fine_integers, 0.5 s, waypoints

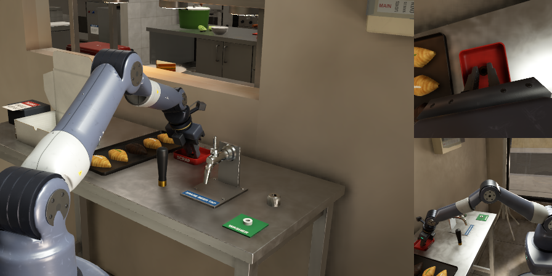R 794 71 20, 49 -5 -87, -12 -99 -1, 20. Base. Camera -499 -627 576, 85 42 -33, 46 -89 3
79391,7096,2044,30111,-1822,7928,2045,0,0,0

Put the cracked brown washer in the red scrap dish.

79379,7113,2045,30079,-1819,8025,3217,-2,-14,-2
